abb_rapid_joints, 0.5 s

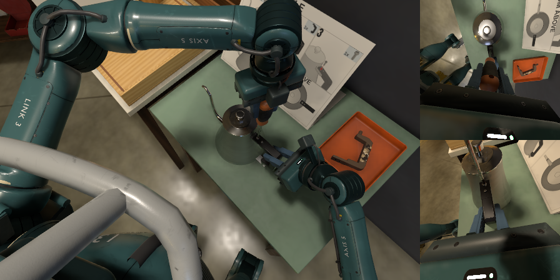R joints 12 30 -22 114 -115 67 -36, 438 -82 122, 30 73 -61, 92 -38 0, 22. L joints 108 6 -97 80 -71 89 117, 455 -35 306, 0 0 -100, 70 -71 0, 31. Torso joints 404. Base. Camera 181 -96 782, 32 26 -91, 42 -90 -11
T_ROB_R: MoveAbsJ [12.5,30.2,-22.2,113.8,-115.3,66.9,-35.7], vmax, fine, tool0;
T_ROB_R: g_MoveTo 21.5;
T_ROB_L: MoveAbsJ [108.1,6.4,-96.8,79.7,-71.3,89.0,116.6], vmax, fine, tool0;
T_ROB_L: g_MoveTo 31.4;
Set_torso [404.4];
Set_base [0.0,0.0,0.0];

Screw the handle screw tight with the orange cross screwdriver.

T_ROB_R: g_MoveTo 0.1;
T_ROB_L: MoveAbsJ [104.1,7.7,-91.6,81.1,-76.3,92.6,51.3], vmax, fine, tool0;
T_ROB_L: g_MoveTo 1.1;
Set_base [-0.1,0.1,0.0];
